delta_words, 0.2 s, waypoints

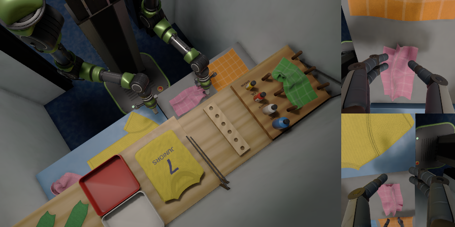R -112 1266 286, 0 100 0, -54 0 84, 46, tips 0 -32 146, 12 31 147, -12 31 147. L 182 1331 410, 0 100 0, 51 0 -86, 42, tips 0 30 145, 12 -29 147, -12 -28 147. Base. Camera 1376, 0 98 19, 100 0 0

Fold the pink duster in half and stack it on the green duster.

R right 0 tipaway 0 open 1t500500500i500500500m500500500 L left 1 down 14 near 6 open 1t500500500i500500500m500499500 B500500500
